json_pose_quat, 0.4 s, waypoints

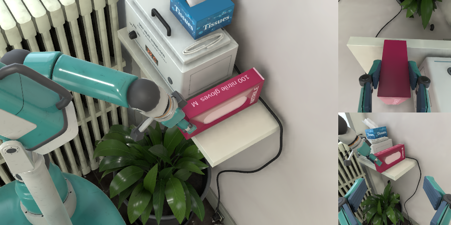R 309 -274 165, 70 71 -7, 70 -71 -10, 96. L 444 28 69, 50 0 -87, 0 100 0, 47. Camera 63 -469 1118, 29 44 -85, 85 -52 2
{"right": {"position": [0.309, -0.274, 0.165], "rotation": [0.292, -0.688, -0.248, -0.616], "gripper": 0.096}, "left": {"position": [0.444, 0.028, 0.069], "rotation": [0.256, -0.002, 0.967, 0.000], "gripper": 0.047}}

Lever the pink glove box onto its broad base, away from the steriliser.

{"left": {"position": [0.444, 0.020, 0.070], "rotation": [0.260, 0.001, 0.966, -0.003], "gripper": 0.044}}
